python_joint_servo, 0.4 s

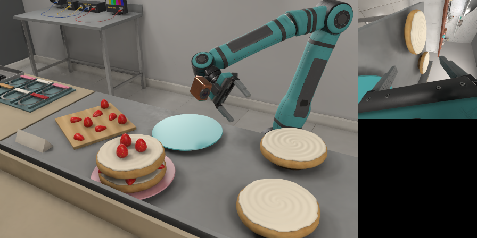R joints 56 -24 132 61 97 -38, 376 -122 131, 58 70 -41, 6 47 88, 110. Camera 1494 57 699, -83 -30 -48, -31 95 -5
arm.servo_j([0.983, -0.419, 2.307, 1.073, 1.694, -0.662])
arm.gripper.move(0.110)

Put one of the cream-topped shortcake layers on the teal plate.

arm.servo_j([0.857, -0.391, 2.445, 1.219, 1.750, -0.567])
